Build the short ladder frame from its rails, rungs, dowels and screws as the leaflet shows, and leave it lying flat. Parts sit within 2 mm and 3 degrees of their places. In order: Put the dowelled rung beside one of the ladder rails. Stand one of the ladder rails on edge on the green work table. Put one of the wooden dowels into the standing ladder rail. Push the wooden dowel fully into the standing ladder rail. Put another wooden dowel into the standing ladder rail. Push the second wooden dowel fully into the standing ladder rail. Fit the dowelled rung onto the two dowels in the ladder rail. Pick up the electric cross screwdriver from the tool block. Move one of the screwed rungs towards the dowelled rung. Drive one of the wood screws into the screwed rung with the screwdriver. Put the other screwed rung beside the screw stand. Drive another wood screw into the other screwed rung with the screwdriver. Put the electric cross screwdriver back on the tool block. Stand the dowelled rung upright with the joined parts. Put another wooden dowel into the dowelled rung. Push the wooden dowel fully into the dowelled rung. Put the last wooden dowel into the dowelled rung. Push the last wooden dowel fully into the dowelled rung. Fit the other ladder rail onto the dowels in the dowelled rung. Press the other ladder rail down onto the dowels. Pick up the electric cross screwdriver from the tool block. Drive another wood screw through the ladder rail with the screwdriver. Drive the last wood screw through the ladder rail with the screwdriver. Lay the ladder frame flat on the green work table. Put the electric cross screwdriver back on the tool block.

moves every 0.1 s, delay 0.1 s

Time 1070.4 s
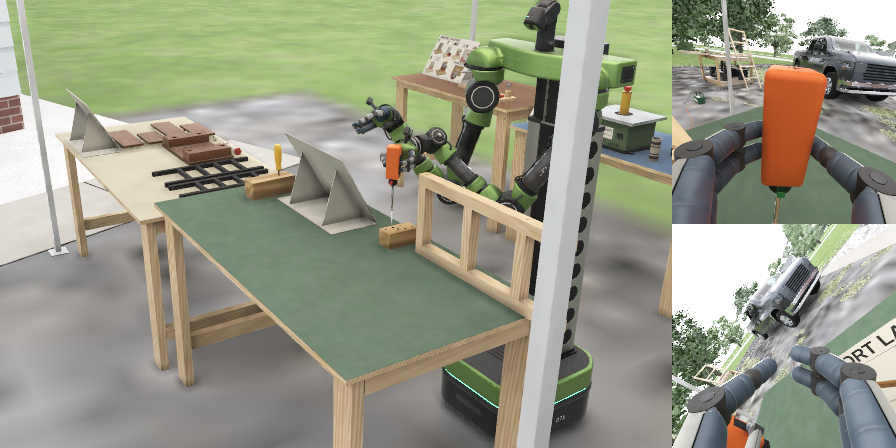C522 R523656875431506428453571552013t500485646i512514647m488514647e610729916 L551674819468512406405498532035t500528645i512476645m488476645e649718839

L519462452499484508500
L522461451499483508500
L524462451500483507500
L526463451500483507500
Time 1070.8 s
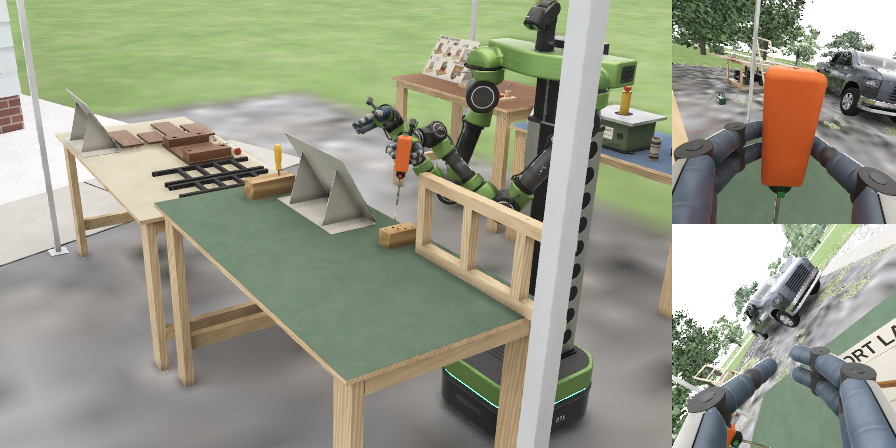C522 R523656874431506428453571552013t500485646i512514647m488514647e610729916 L557661803485509402402489514035t500528645i512476645m488476645e644715836

L528463451500483506500
L530464451500483506500
L532465452501484505500t500464484i500528488m500528488
L534467452501484504500
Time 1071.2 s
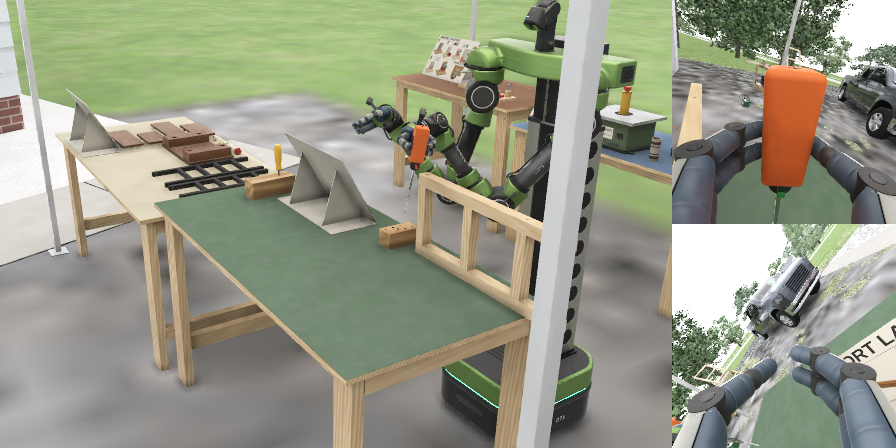C522 R523656875431506428453571552013t500485646i512514647m488514647e610729916 L567649786505509401402482494035t500528645i512476645m488476645e637711831

L536467453501484504500
L537468454502484503500
L539469454502485502500
L540470455503486501500
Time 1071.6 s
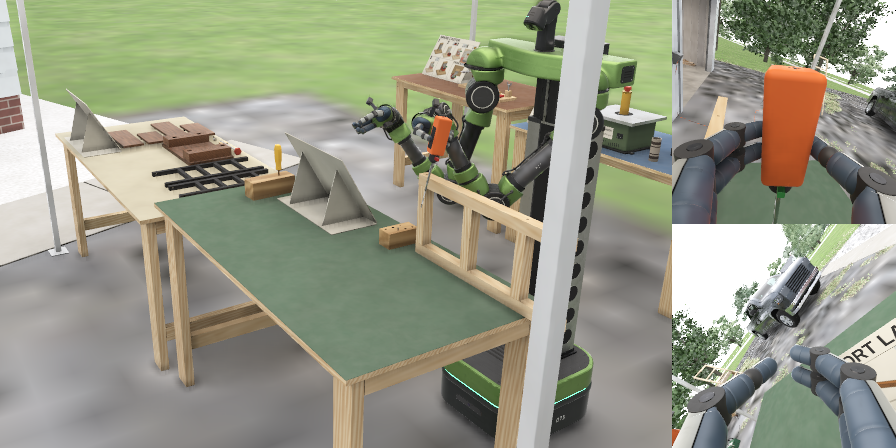C522 R523656875431506428453571552013t500485646i512514647m488514647e610729916 L580638770523512403406478475035t500528645i512476645m488476645e630707824

L542471455503486501500
L543471456504486500500
L544472456504487499500
L545473457504488498500
